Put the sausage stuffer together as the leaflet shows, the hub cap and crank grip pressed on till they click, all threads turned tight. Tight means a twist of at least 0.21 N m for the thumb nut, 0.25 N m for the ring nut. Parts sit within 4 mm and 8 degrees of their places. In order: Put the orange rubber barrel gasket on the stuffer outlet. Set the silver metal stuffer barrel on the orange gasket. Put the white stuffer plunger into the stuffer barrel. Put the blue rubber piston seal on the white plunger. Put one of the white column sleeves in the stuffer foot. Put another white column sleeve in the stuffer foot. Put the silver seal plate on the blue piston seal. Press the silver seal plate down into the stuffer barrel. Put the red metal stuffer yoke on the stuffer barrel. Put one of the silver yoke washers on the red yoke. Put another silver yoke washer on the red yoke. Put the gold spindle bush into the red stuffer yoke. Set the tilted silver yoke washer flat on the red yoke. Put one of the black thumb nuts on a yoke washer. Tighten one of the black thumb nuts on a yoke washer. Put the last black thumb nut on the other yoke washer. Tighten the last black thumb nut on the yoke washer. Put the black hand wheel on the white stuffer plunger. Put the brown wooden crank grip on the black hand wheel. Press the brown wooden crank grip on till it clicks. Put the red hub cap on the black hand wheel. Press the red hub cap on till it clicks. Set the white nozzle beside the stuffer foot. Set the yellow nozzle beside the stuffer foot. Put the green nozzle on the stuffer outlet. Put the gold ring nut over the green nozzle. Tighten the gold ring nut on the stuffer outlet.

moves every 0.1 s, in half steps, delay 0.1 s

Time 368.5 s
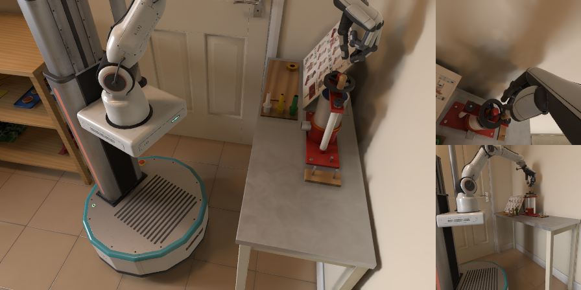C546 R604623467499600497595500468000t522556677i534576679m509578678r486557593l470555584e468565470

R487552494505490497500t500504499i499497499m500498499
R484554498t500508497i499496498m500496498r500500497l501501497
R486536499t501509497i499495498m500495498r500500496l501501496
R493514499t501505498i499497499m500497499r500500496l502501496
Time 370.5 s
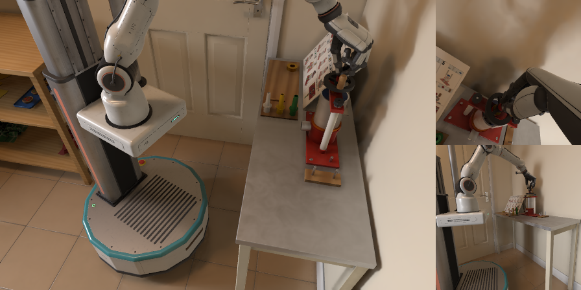C546 R603637467502600500597498474000t521559676i534572678m508571675r486559584l469557576e465563469

R493520499r500499503l501499502
R493492499r500499503l501499503
R487472507500498503500t501504498i499499499m500502501
R473462525502492501500t500494500i501508500m501509501r500500503l500500502
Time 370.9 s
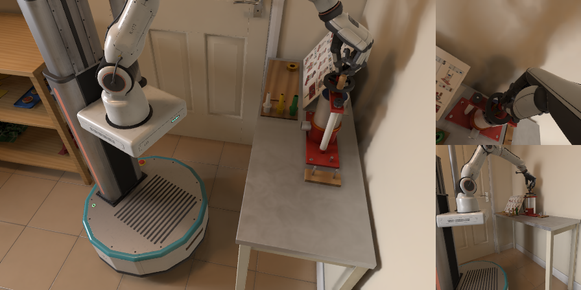C546 R602636467500600500597500474000t521559676i534572678m508573677r486558587l470556579e465563469

R453466544503482500500t500483501i501518501m501518501r500498504l500500502
R433478562504472501500t500480501i501517501m500518501r500498505l501499504
R422490566506466502500i499514499r500500503l500500502
R422502561506462502500i499506499r500501502l500500503
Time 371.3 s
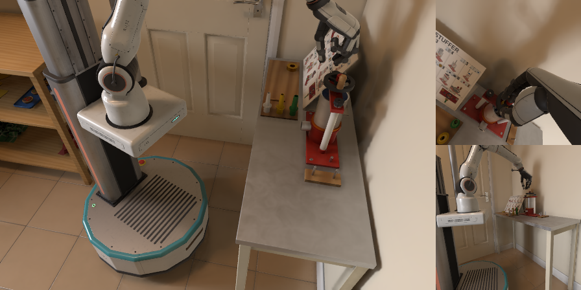C546 R589631479500600503600500493030t521541677i534591678m509593678r486557593l470555583e452557470

R423518549508462503500
R428530540509462505500m500501500
R431542532509460505500
R435552528508460503500
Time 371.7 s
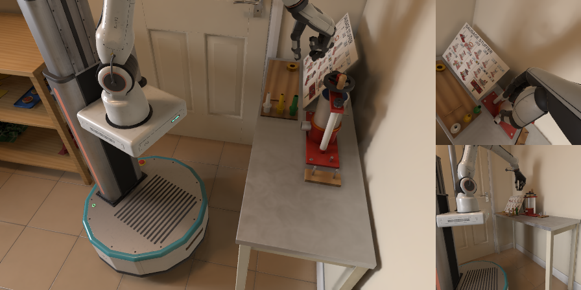C546 R573637489497600506598502522034t521539677i534594678m509594678r486557594l470556585e443553469

R440560524508462503500
R445568525508462503500
R452576526508462503500
R458586531509462505500
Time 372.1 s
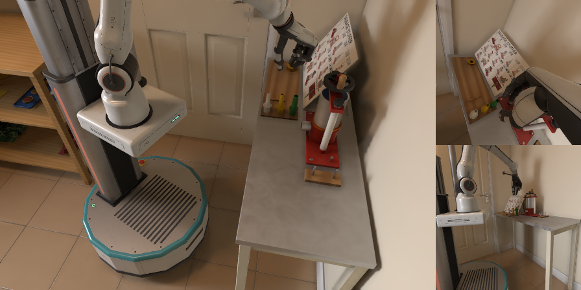C546 R561652495493599508587502549034t521539677i534594678m509594678r486557594l470556585e442553469

R467590535509462505500
R473596540508462503500
R479594540508466503500
R488582534507474501500
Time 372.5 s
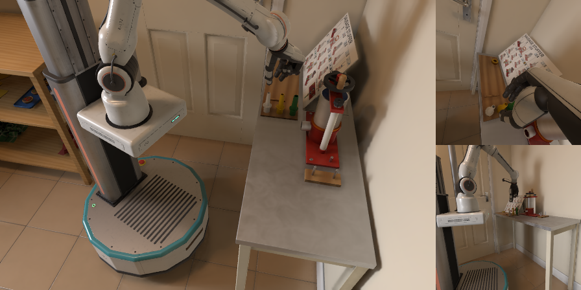C546 R555672503488599510570501571034t521539677i534594678m509594678r486557594l470556585e454557469

R494556523506484499500
R497526510
hold
R497496498500500500500
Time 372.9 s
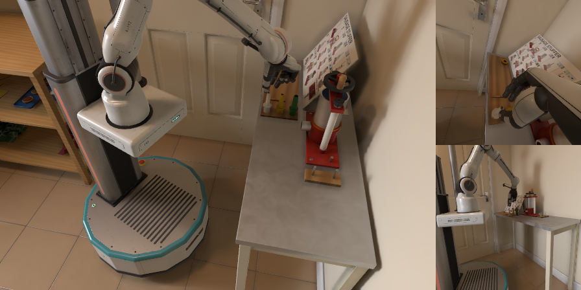C546 R555679507487599511565500576034t521539677i534594678m509594678r486557594l470556585e459560469

hold
hold
R500520500
R500540500
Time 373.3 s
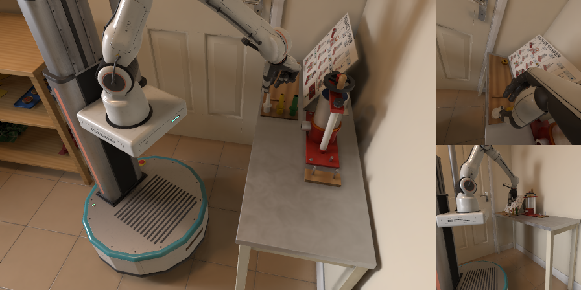C546 R555679507487599511565500576034t521539677i534594678m509594678r486557594l470556585e459560469

R497548500
R498542499
R497526498
hold
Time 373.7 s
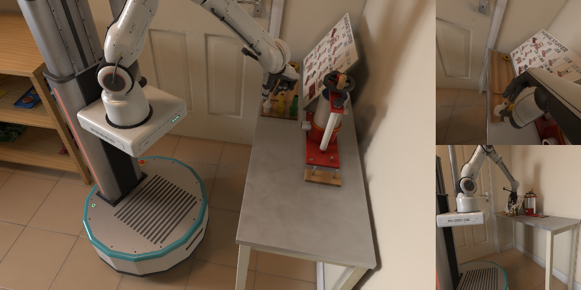C546 R555690507487598511565500576034t521539677i534594678m509594678r486557594l470556585e465563469

hold
Rt500504500i500498500m500497500
Rt500509500i500492500m500492500
Ri500492500m500492500
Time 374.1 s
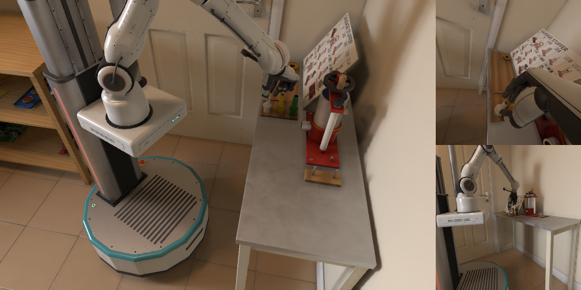C546 R555690506487599511565500576030t521541677i534592678m509592678r486557594l470556585e465563469

Rt501505498i500498499m500498499r500500499l501500499
Rt500501500i500499500m500498500r499500500l501500500
Rt500499500i500501500m501500500
Rt500506499i499496500m500496499r500500499l500500499
Rt500501500i500499500m500498500r500500501l500499500
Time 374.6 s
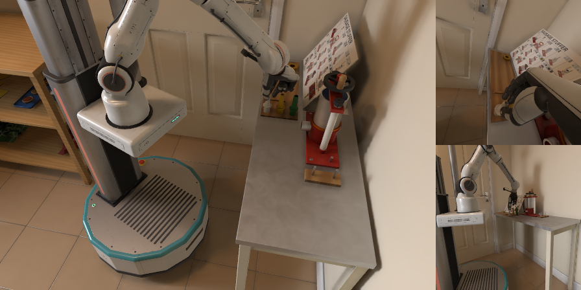C546 R555690506487599511565500576016t522548676i533586678m509586677r486557593l470556584e465563469

Rt500502501i500496501m500496501r500500501l500500501
Rt500501500i500499500m500499500r500500501l501500500
Rt501511497i499494498m500495498r500500496l501501497
Rt500501500i500499500m500499500r500500499l501500500
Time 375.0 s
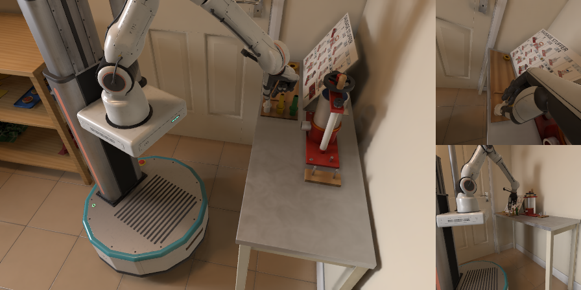C546 R555690506487599511565500576009t522552676i533583678m509582677r486557593l470556584e465563469

Rt500501500i500498500m500499500
Rt501507498i499494498m500498499r500501498l500500498
Rt502513495i499492497m499495497r500500496
Rt502510497i499494498m500497499r500500496l501501496
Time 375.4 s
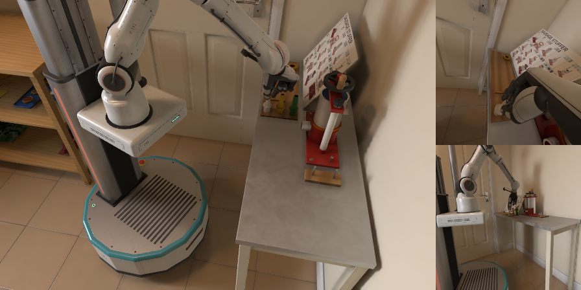C546 R555690506487599511565500576006t521554675i533583678m509579676r486558590l470556582e465563469

R497494500t502507498r500500496l501501496
R497480500t502507498i499493498m500499500r500500496
R498464499r500501496l500501497
R498456499t502506499r500501496l500501497
